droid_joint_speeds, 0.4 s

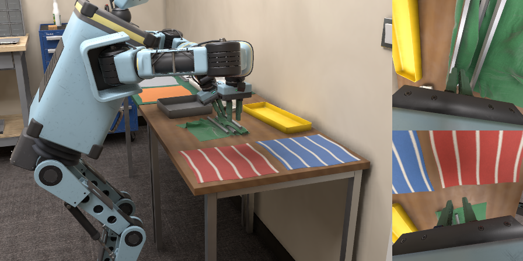R joints 129 43 -106 112 -86 79 -29, 472 -191 881, -1 0 -100, -99 -11 1, 23. L joints 115 22 -102 108 -122 79 4, 515 53 821, 40 1 -92, -92 -2 -40, 6. Torso joints 377. Base. Camera -106 -1612 1381, 28 90 -34, 95 -30 -1

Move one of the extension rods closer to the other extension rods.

[0.00, 0.00, 0.00, 0.00, 0.00, 0.00, 0.00, 0.79, 0.03, 0.01, 0.14, -0.08, 0.42, 0.07, -0.16, 0.87, 0.000, 0.000, 0.000, 0.000]
